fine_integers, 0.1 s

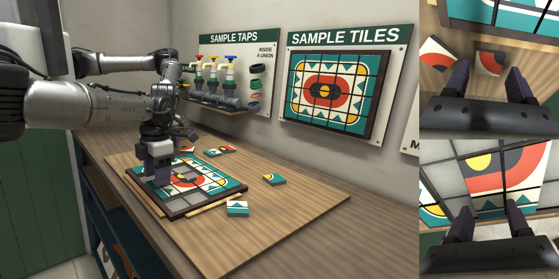R 445 -244 53, 0 0 -100, 57 -82 0, 54. L 437 -18 55, 0 0 -100, -83 -55 0, 60. Base. Camera 556 -833 352, 4 95 -32, 100 -3 2
44544,-24395,5328,-29983,-9326,-57,5394,43722,-1752,5459,-27654,14856,4,5995,0,0,0

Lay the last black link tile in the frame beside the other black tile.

45748,-22781,6557,-30001,-9265,-63,5994,43731,-1748,5463,-27654,14855,3,5995,6,-5,2
